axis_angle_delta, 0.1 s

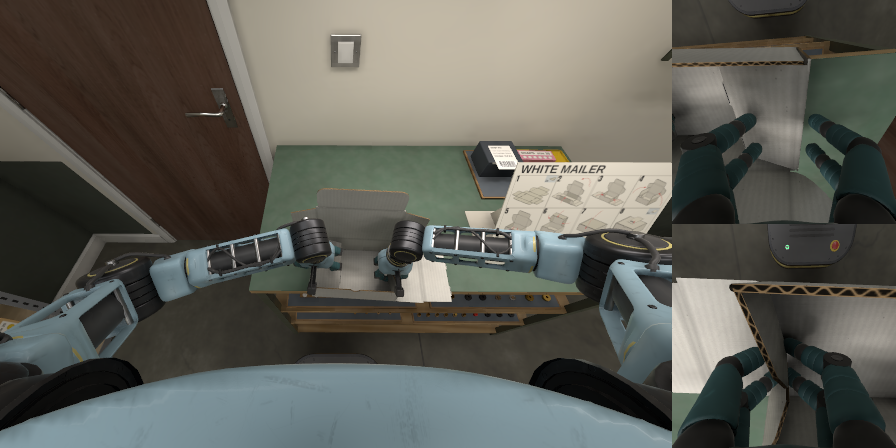R 377 -147 868, 8 0 -100, 2 100 0, 0, tips 18 -7 130, 19 5 130, -19 4 130, -19 -8 131. L 387 45 929, 26 -1 -97, 8 100 1, 53, tips 18 33 131, 19 -37 131, -19 -33 131, -19 33 131. Base. Head 0 58. Camera 120 0 1539, 53 0 -85, 0 -100 0

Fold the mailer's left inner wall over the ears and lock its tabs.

right position: 0.0 -0.1 -0.7; rotation: -0.13 -0.89 0.44 0.4; thumb: 0.1 2.5 -1.7; index: 0.0 -3.7 -3.0; middle: 0.0 -3.6 -3.0; ring: 0.0 3.8 -3.0
left position: 0.1 -0.2 -0.8; rotation: -0.08 0.97 0.24 6.3; gripper: 5.2; thumb: 0.0 0.0 0.0; index: 0.0 0.2 0.1; middle: 0.0 0.0 0.0; ring: 0.0 0.0 0.0
base: 0.0 0.0 0.0
head: 0.1 0.0
